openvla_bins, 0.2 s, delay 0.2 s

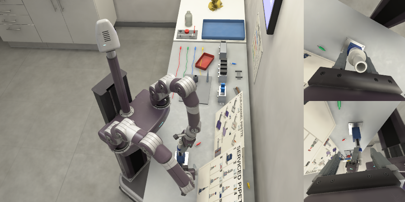R 183 370 1604, 7 -16 98, -99 7 8, 94. L 184 283 1760, -25 64 72, -10 -76 64, 42. Base. Camera 1707, -10 -64 -76

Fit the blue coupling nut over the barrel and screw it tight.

128 128 128 128 128 128 255 127 130 127 134 169 177 86 128 128 128
